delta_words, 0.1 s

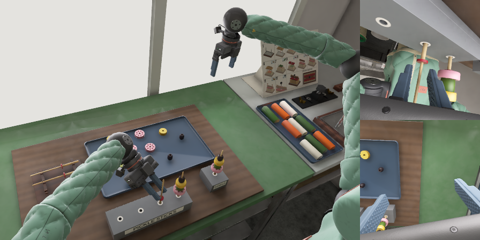R 253 612 1000, 0 100 0, 73 0 69, 110. L 32 821 524, 69 58 -43, 53 0 85, 26. Base. Camera 1809, 8 67 73, 99 -12 0

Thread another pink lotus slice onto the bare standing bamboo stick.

R right 0 L right 0 B500500500
